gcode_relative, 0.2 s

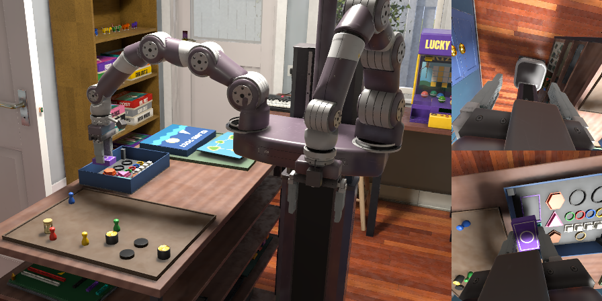R 84 -701 105, 0 1 -100, -100 -8 0, 43. L 400 104 213, 0 0 -100, 0 -100 0, 94. Base. Camera 1451 322 738, -87 -36 -34, -39 92 2

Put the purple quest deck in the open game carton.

T1 G91 G1 X-9.9 Y-15.9 Z-17.7 A0.1 B-0.4 C-2.0 S37.3
T2 G91 G1 X-0.3 Y-0.2 Z0.1
